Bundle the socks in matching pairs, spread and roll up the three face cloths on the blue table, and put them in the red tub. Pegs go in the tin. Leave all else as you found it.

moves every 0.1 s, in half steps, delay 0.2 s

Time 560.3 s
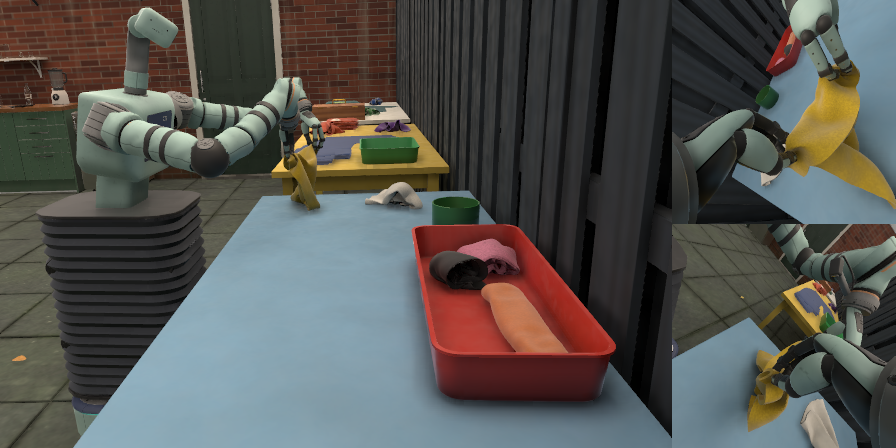C516 R466559633500600504502496600000t513536603i519547604m504547604e426547557 L483559664503600497430504571001t513466603i520453604m503451604e431545741

R517458477501506499500 L496456496500470497500
R517456477501506499500 L497454497499468499500
R518454476501506499500 L497454497499468499500
R520454477501506501500 L496454496500468497500
R518454479501506501500 L496452496500468497500
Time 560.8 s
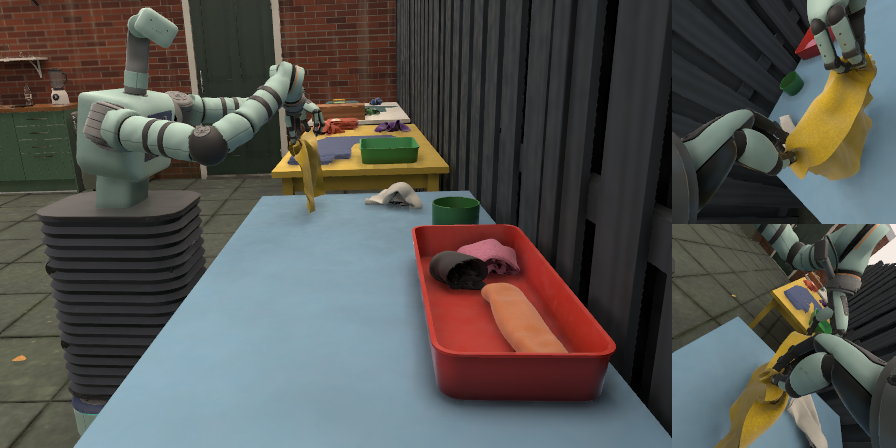C516 R472548626501600506508494600000t513536603i519547604m504548604e427540555 L483548663505600497412506547001t512466603i520453604m503451604e434535739

R518452479501504499500 L497452497499470499500
R518452479501504499500 L497452497500470497500
R517456480501506499500 L497454497501472499500
R514462483501506499500m500493497 L497460497500476500500
R510468487 L497468497499480499500
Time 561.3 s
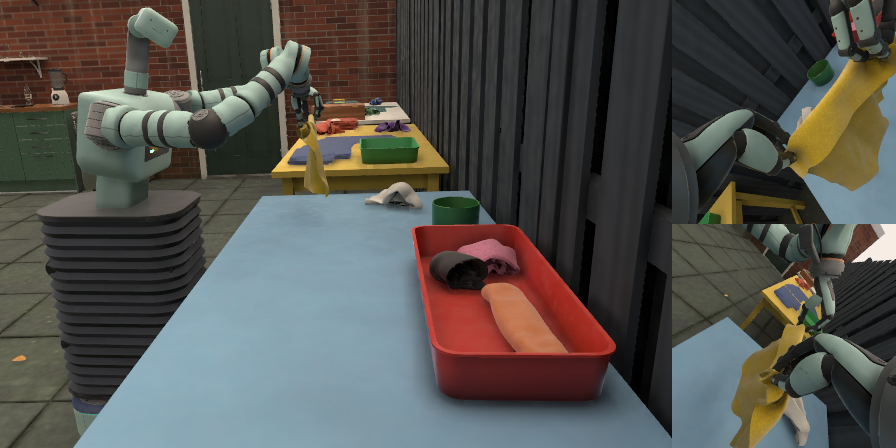C516 R478536621500600508512492599000t513536603i519547604m504548604e428531555 L482536662508600499402508519001t512466603i520453604m503451604e436521735

R508476491 L497476500500486497500
R504484496500502500500 L497484503501492499500
hold
R497496500 L497494500
hold
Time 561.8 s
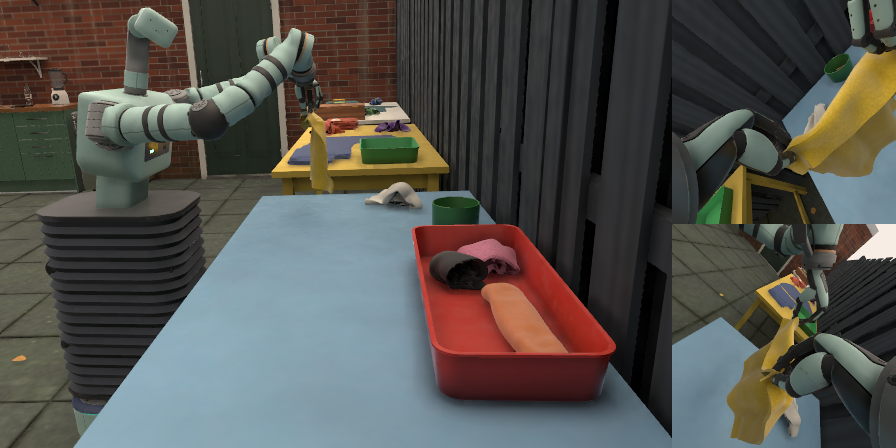C516 R481530618500600509515492599000t513536603i519547604m503547604e428525556 L483530662509600501400509505000t512465602i520453604m503452604e436512731

hold
hold
hold
hold
hold
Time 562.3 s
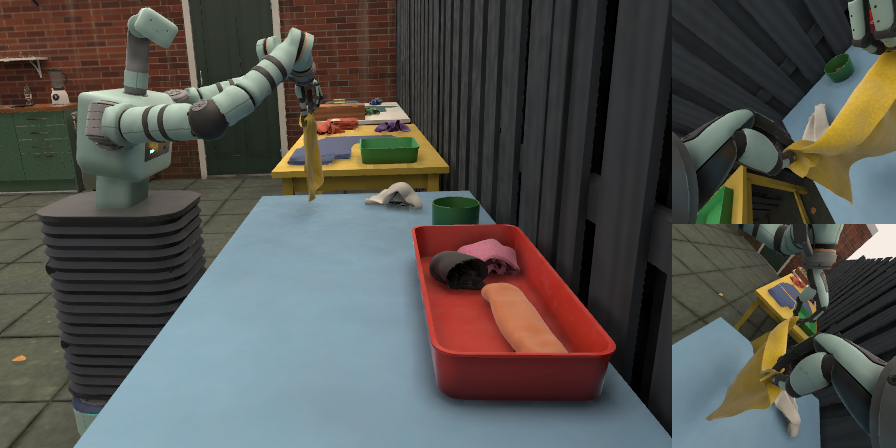C516 R481530618500600508515492599000t513536603i519547604m503547604e428525556 L483529662509600501401509505000t512465602i520453604m503452604e436512731

hold
hold
hold
hold
hold
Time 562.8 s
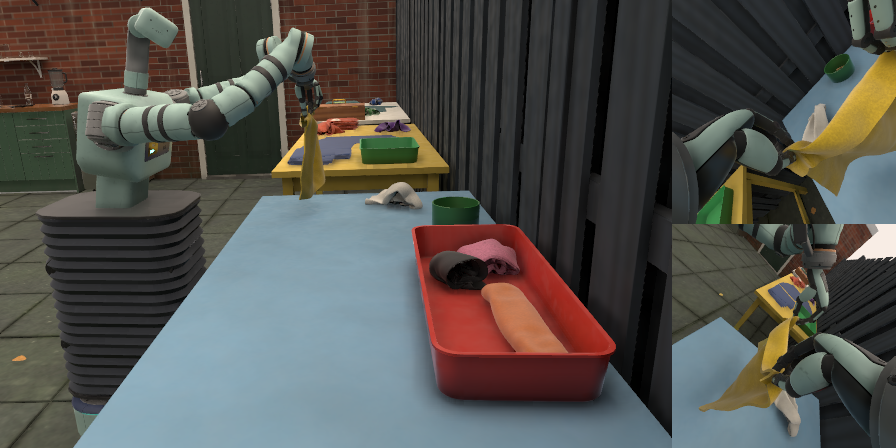C516 R481530618500600508515492599000t513536603i519547604m503547604e428525556 L483529662509600501401509505000t512465602i520453604m503452604e436512731

hold
hold
hold
hold
hold
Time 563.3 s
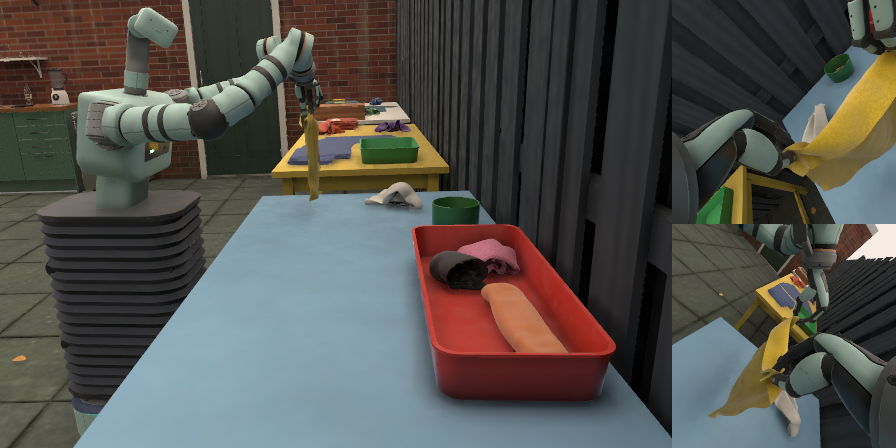C516 R481530618500600508515492599000t513536603i519547604m503547604e428525556 L483529662509600501401509505000t512465602i520453604m503452604e436512731

hold
hold
hold
hold
hold
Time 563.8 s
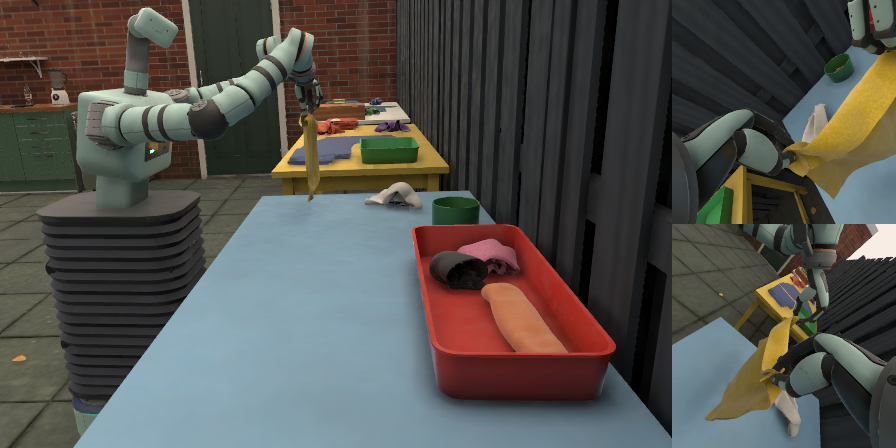C516 R481530618500600508515492599000t513536603i519547604m503547604e428525556 L483529662509600501401509505000t512465602i520453604m503452604e436512731

hold
hold
hold
hold
hold
